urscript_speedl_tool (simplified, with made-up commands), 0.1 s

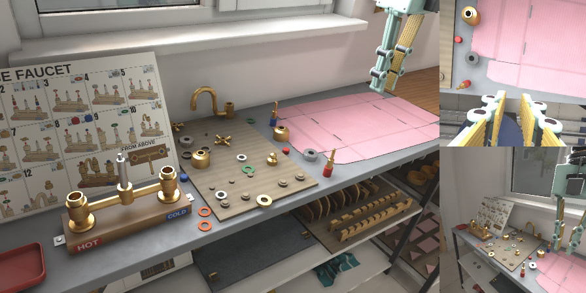R 410 288 737, 1 100 1, 89 -2 45, 24. Camera 1303, 3 56 83, 100 -5 0

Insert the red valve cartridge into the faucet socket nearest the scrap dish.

speedl(in_tool([-0.041, -0.203, 0.133, 0.00, 0.08, 0.04]), a=5)
rq_move(220)
